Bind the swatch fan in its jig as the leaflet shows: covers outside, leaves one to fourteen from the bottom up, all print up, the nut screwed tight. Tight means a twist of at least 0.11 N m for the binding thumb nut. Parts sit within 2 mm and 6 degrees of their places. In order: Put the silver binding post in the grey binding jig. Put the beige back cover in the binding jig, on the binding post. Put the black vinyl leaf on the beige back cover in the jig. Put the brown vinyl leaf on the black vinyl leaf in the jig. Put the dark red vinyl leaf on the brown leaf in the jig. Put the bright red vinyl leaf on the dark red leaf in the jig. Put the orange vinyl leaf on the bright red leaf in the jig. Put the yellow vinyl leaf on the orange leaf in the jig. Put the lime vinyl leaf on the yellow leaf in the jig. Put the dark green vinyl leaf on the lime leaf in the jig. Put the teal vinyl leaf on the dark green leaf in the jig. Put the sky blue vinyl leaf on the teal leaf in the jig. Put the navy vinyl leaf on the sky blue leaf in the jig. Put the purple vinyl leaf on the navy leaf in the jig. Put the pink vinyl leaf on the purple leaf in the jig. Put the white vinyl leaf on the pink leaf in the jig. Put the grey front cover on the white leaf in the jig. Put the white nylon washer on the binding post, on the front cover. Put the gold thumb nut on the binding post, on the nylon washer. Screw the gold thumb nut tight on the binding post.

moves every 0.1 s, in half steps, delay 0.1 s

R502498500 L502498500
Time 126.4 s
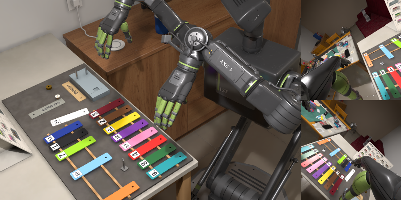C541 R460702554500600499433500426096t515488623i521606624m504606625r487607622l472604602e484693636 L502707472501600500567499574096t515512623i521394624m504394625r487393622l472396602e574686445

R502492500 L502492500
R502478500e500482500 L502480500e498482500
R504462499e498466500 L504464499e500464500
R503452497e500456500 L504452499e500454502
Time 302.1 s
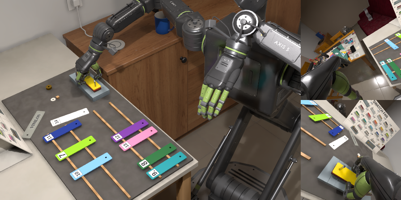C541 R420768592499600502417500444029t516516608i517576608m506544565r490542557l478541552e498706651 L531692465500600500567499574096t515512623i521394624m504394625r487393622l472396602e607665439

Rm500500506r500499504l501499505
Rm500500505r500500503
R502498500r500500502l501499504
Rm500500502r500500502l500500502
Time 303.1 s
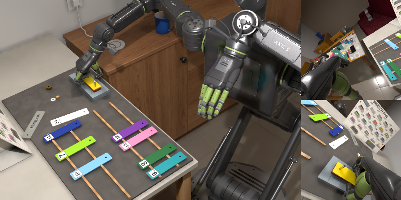C541 R420769592499600502417500444030t516516607i516578608m506544574r490540566l479539560e498705651 L531692465500600500567499574096t515512623i521394624m504394625r487393622l472396602e607665439

R501482498498498500500
R501470487498492499500
R500456475498486499500
R499448457500478498500
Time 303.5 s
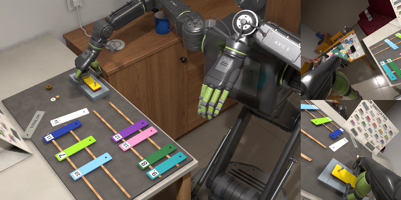C541 R420764590500600500419500441030t516516607i516578608m506544574r490540566l479539560e498705651 L532692465500600500567499574096t515512623i521394624m504394625r487393622l472396602e607665439

R500450442500470500500
R500460434500466500500
R499472432500464500500e452514473
R499484430500464500500
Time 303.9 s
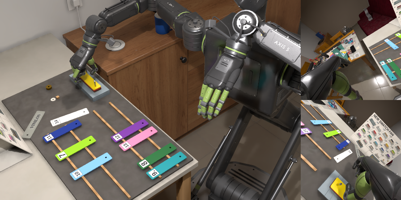C541 R420754576500600500437500422030t516516607i516578608m506544574r490540566l479539560e488707647 L531692465500600500567499574096t515512623i521394624m504394625r487393622l472396602e607665439

R499492432500464498500
R499496432500464498500
R501498432500462500500
R501498432500464500500
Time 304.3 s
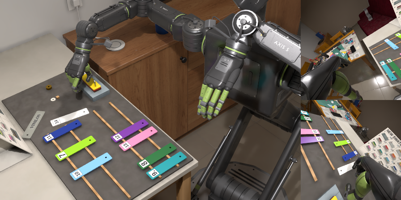C541 R419753563500600500458500409030t516516607i516578608m506544574r490540566l479539560e480708641 L531692465500600500567499574096t515512623i521394624m504394625r487393622l472396602e607666439

R502498434500464500500
R502500434498464500500
R502500434500464500500
R501500432500464500500
